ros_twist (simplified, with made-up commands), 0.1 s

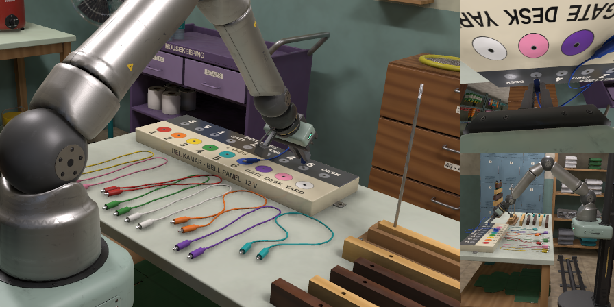R 745 45 79, 67 2 -74, -3 100 0, 11. Camera -323 -643 573, 70 60 -37, 67 -74 6

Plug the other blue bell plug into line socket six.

twist: {linear: {x: -0.007, y: -0.001, z: -0.036}, angular: {x: 0.00, y: 0.00, z: 0.00}}
gripper: {position: 0.000}
